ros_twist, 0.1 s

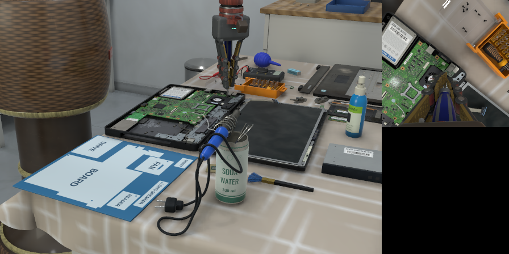R 552 -176 66, 0 0 -100, 95 30 0, 11. Base. Camera 416 -1443 457, 2 92 -39, 100 -2 1

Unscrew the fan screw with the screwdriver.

twist: {linear: {x: 0.000, y: 0.000, z: 0.000}, angular: {x: 0.01, y: -0.01, z: 0.44}}
gripper: {position: 0.001}
cmd_vel: {linear: {x: 0.000, y: 0.000}, angular: {z: 0.00}}
